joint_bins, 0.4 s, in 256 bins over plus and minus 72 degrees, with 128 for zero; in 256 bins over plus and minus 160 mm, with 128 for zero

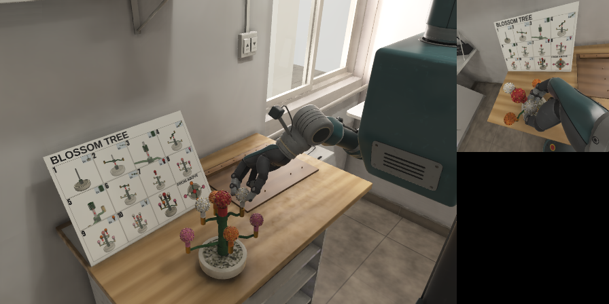R joints 22 24 -60 134 19 -78 100, 336 135 216, -18 73 -66, 95 -4 -31, 29, tips 15 24 124, 24 68 125, 6 68 125, -10 40 62, -22 40 56. Torso joints 816. Camera -97 619 703, 61 -61 -50, -70 -71 1

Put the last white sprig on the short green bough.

127 129 128 127 127 130 127 37 128 128 128 128 128 128 128 128 128 128 128 128 128 128 128 128
